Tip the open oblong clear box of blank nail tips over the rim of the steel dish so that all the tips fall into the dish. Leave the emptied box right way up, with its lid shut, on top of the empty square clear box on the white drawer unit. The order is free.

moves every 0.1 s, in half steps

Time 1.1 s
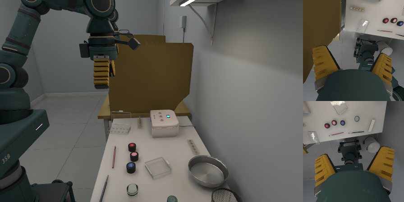C522 R467531366500600500507500400087e390466333 L449527485500600500507500400087e366464473

R500500500500500500460
R498506508501500498460
R494516519499500496460
R488530540500502492500
R481546561500504487460
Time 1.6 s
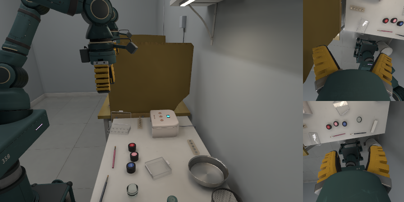C522 R465535372504600500506500400053e390466334 L449527485500600500507500400087e366464473

R477560577500504485460
R476564580499504483473
R474566584499504483500
R474564584501504484500
R474566586501504484500
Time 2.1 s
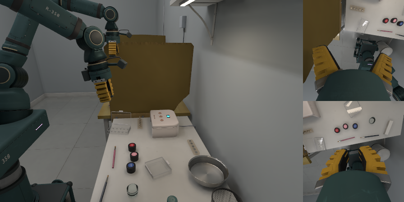C522 R458552394519598499502498400025e392466344 L449527485500600500507500400087e366464473

R475566582499506481500
R474568586499506481500
R474566586501504482500
R475564582501504484500
R473566582499504483500
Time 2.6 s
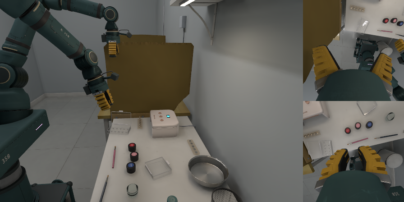C522 R452570416534594497497498400025e394469365 L449527485500600500507500400087e366464473

R474566584499504483500
R474566586499504481500
R474566584501504482500
R474566584501504482500e467548615
R477566583499506481500
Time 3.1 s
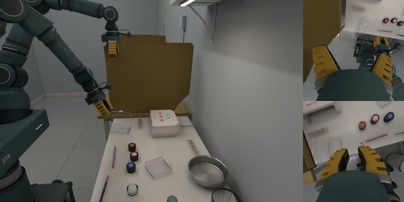C522 R445588438549587496493499400025e388479396 L449527485500600500507500400087e366464473

R476568580499506481500
R477572577499504481500
R480574565499504481500
R486564546499504483500
R492544527500504487500
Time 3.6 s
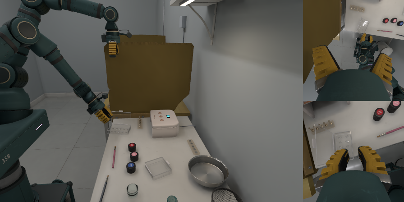C522 R440606455562578492489499401025e376498422 L449527485500600500507500400087e366464473

R498524514500502492500
R498512506
R499506502501500498500
R499502502
hold
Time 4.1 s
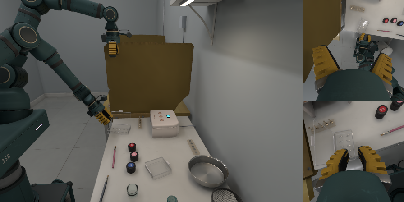C522 R439609456564576492488500401025e373502426 L449527485500600500507500400087e366464473

hold
R500504500
R504520501
R508538502
R510556501
R512564502
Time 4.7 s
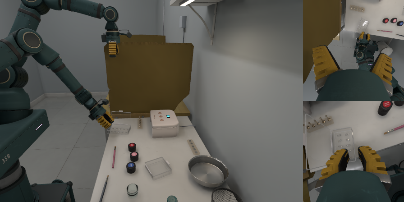C522 R441616457564577492488500401025e374509428 L449527485500600500507500400087e366464473

R510554501
R506536500
R502516501
hold
hold
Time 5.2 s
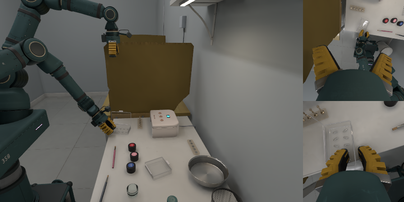C522 R442624457564577492488500401025e375516431 L449527485500600500507500400087e366464473

R501500498500500500475
hold
R500500500
hold
hold
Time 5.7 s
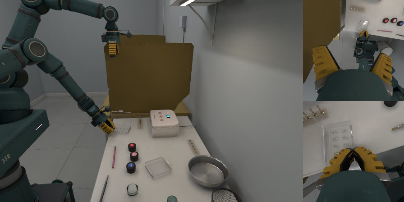C522 R442624457564576492488500401000e375516431 L449527485500600500507500400087e366464473

hold
hold
hold
R500486500e509486492
R500470500
R503446497502502501500
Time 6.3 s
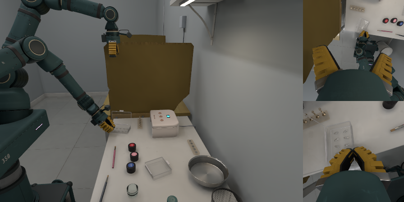C522 R442621457564576492488500401000e376514430 L449527485500600500507500400087e366464473

R508428494
R527428481506506506500
R548442464512512510500
R568462448517516513500
R582470437521518515500
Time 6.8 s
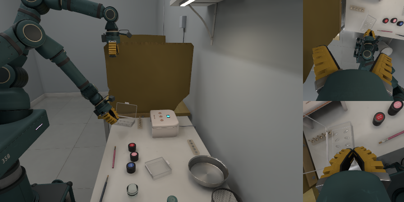C522 R451606450558581494480507402000e385499418 L449527485500600500507500400087e366464473

R590474431522520517500
R590476431522520517500
R590476431523520515500
R587480432523520513500
R589486433523520507500
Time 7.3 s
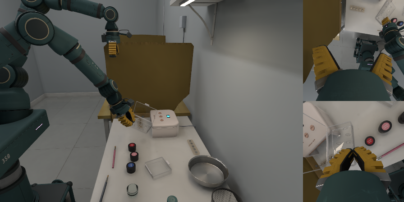C522 R475599432546589501460521411000e408495393 L449527485500600500507500400087e366464473

R592496430524520503500
R589504433524518497500e548524431
R589506433523518492500e541528439
R587508432524518490500e537530446
R590508431524520489500e538536445
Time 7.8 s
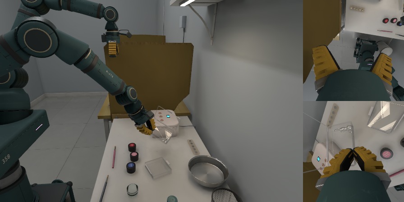C522 R499600414549587512447540426000e421502375 L449527485500600500507500400087e366464473

R592510430524520489500e537542440
R590510431522518490500
R587510432522518490500
R579508440521518492500
R562506454517514493500
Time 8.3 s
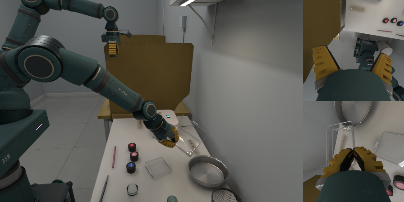C522 R522603396558579519439558446000e431515358 L449527485500600500507500400087e366464473

R540504470510508495500
R518502489505504497500
hold
R499500502
R500500500
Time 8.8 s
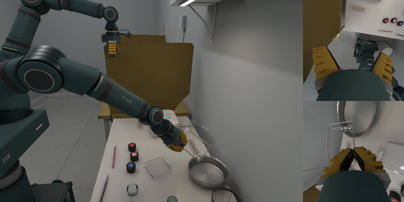C522 R528603392561577521438562451000e433519354 L449527485500600500507500400087e366464473

hold
R502500501505502497500
R505502504509508497500
R513502506517514493500
R516504509524518490500
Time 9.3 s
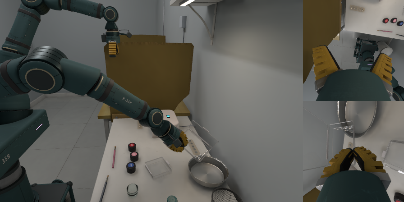C522 R529603393564573523438567459000e433520356 L449527485500600500507500400087e366464473

R519504508528520490500
R521504506531522488500
R521504506531522488500
R519504506531522488500
R514504502531520488500
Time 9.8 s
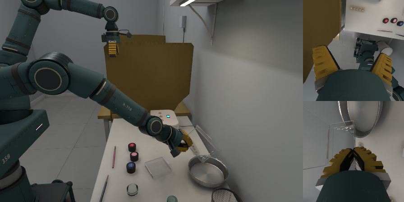C522 R534605394575560528440579492000e433524363 L449527485500600500507500400087e366464473

R511502499533518487500
R507502496533516487500e503516511
R506502494533514487500
R506502495536514486500
R506504494536514486500
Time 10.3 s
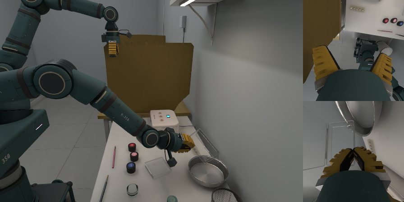C522 R536605394585541532450583526000e433528365 L449527485500600500507500400087e366464473

R506502494534512485500
R505500491536512486500
R501500490535510488500
R498498487537508488500
R496496484539504489500e506524475
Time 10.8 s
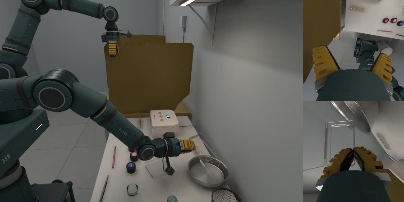C522 R537605391592520533464574557000e435535358 L449527485500600500507500400087e366464473

R496498484536504490500e504524474
R496498484536504490500e504528472
R496498484535504490500e504530474
R497498489526502491500e501522484
R498500493516502494500e498512491
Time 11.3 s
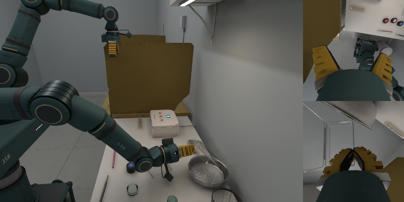C522 R536605387594502533471556578000e436541352 L449527485500600500507500400087e366465473

hold
R501500498502500499500
hold
hold
R496498501489500501500
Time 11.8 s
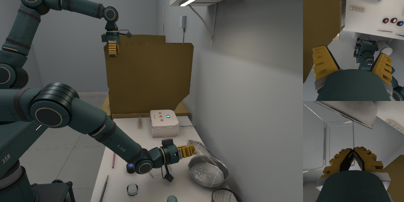C522 R536605387595500533472553580000e436542352 L449527485500600500507500400087e366464473

R490494499479498500500
R482488497465498500500
R475486492450498499500
R473486494441496501500e491434529
R471488491437496502500e486432540
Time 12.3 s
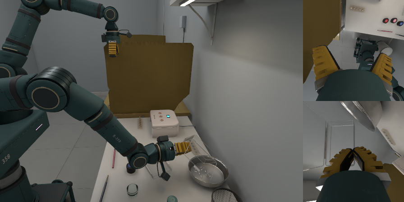C522 R531602385594511533471578556000e435530355 L449527485500600500507500400087e366464473

R471490493435494499500
R469494493437490500500
R469496491437488502500
R471500491439486502500e480460546
R471502493439484502500
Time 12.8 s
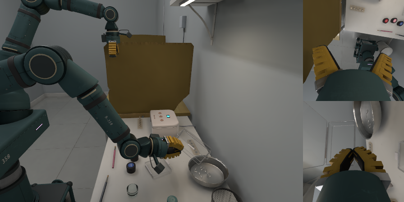C522 R523601383591530530468595502000e430517365 L449527485500600500507500400087e366464473

R471502493439482502500
R471504491441480503500
R471506493443478503500e480480546
R469510493442476505500e479484548
R469510493442474505500e480488544
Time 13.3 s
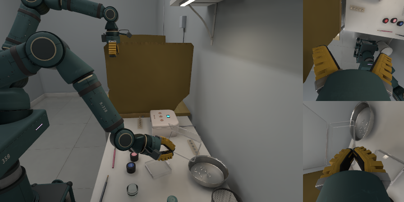C522 R515602381584547526472580446000e425510377 L449527485500600500507500400087e366464473

R469512491444472504500e482492538
R469512493446468505500e483494537
R469514493448468507500
R471516493448466507500
R469516491448464507500
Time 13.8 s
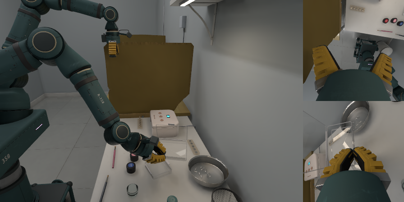C522 R507606379575563521491541409000e420509386 L449527485500600500507500400087e366464473

R471516491452462508500
R471516493453462509500e489502524
R473514494460464509500e489504524
R478510496471472506500e493504515
R489506497482484503500
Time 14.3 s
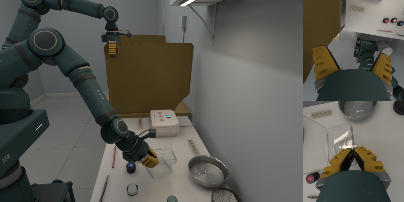C522 R499609377564575517521505402000e418509392 L449527485500600500507500400087e366464473

R495504496491492502500
R498502499496496501500
hold
R500500500
R498500499500500500500
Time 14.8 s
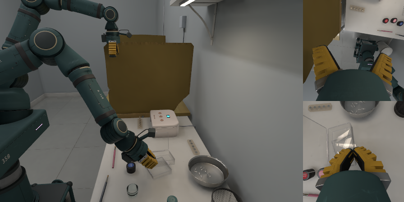C522 R499610377563576516524500403000e417509392 L449527485500600500507500400087e366464473

hold
hold
hold
R500508500
R500518500
R500526500
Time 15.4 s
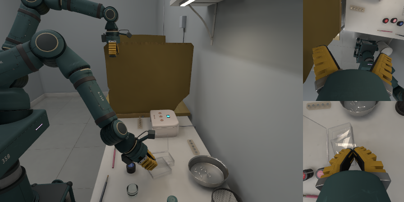C522 R498612377562576516525500403000e418511393 L449527485500600500507500400087e366464473

R500528500
R499524502
R499522502
R500518500
R500512500500500500516
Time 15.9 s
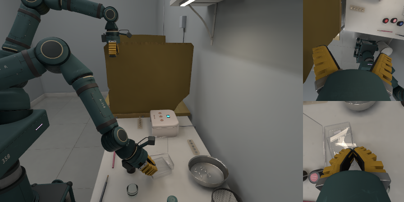C522 R499618377563576516525500403000e419516394 L449527485500600500507500400087e366464473

R500506500
hold
hold
hold
hold
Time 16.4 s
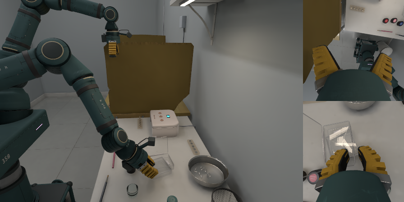C522 R498619377563576516525500403024e420517394 L449527485500600500507500400087e366464473

hold
hold
R500480500e493486502
R500456500500500500476e489464497
R501426504e482436484
R504406507e475416472
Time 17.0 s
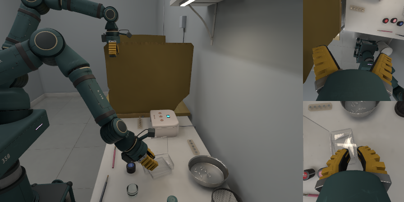C522 R499607377563576516525500403011e417509393 L449527485500600500507500400087e366464473

R505398518e468412467
R507404531e466420467
R505426558e472440477
R506444583e477458487
R503470601e484480499
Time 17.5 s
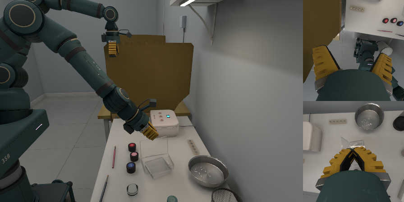C522 R500587392563576516525500403000e409491386 L449527485500600500507500400087e366464473

R500492602e494500506
R496518597e498518527
R495536580e499534546
R493542556e496540555
R496536532e491536550
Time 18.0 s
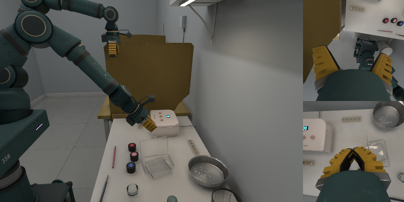C522 R499594412562577516524500403000e409496394 L449527485500600500507500400087e366464473

R498522512e494524534
R498512506e497512516
Re498504506
hold
hold
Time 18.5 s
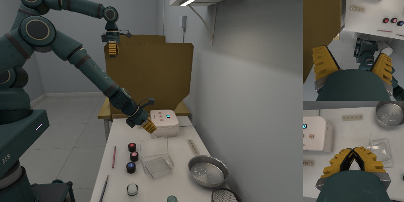C522 R499596414563576516524500403000e408500398 L449527485500600500507500400087e366464473

hold
R503508489
R506516475
R510520459
R514516448e510518501
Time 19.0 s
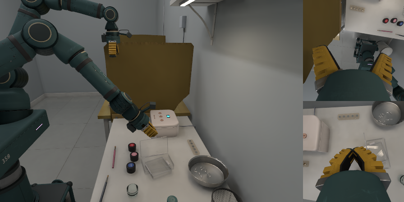C522 R500599407563576516524500403000e409502399 L449527485500600500507500400087e366464473

R516514440e514516494
R515516436e518516489
R514524440e522524490
R513534443e523532492
R513542452e525540495
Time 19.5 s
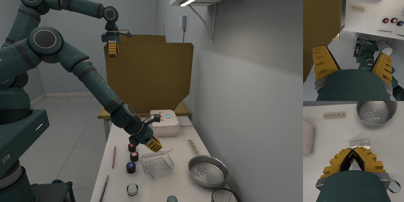C522 R504605392562577516525500403000e414508397 L449527485500600500507500400087e366464473

R510544459e522540496
R507544469e520540498
R505536483e513532500
R503526490e508526502
R501516496
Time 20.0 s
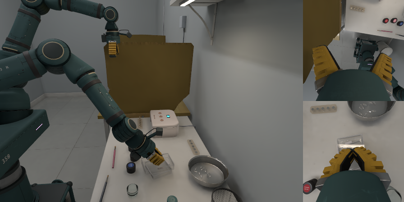C522 R506615386562576516525500403000e418517397 L449527485500600500507500400087e366464473

R500508500
hold
hold
R498484499
R496462499499500502540
R486430498500500500540e480436490
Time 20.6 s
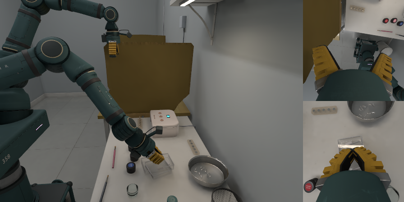C522 R505611386562577516525500403000e417514396 L449527485500600500507500400087e366464473

R473410494500500500540e465416491
R459404492500500500540e455408489
R452410487500500500540e450410485
R457428489499500502540e457428485
R469452493499500502540
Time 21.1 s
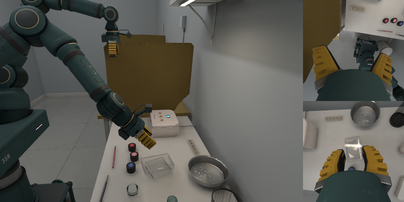C522 R495589383563576516524500403042e406493393 L449527485500600500507500400087e366464473

R484476497500500500540
R496492499500500500532
R500500500
hold
hold
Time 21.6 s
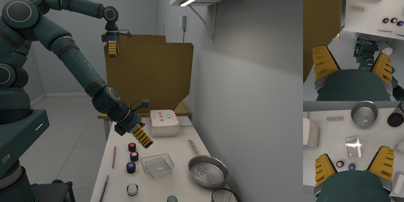C522 R493586383562576516525500403087e404490392 L449527485500600500507500400087e366464473

hold
hold
hold
hold
hold
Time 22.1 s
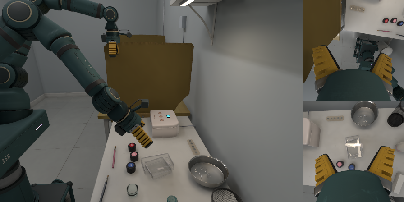C522 R493586383562576516525500403087e404490392 L449527485500600500507500400087e366464473

hold
hold
hold
hold
hold
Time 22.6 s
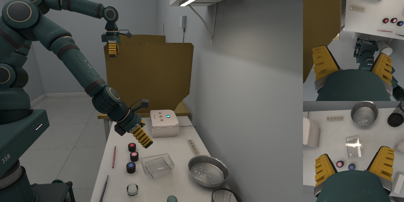C522 R493586383562576516525500403087e404490392 L449527485500600500507500400087e366464473

done
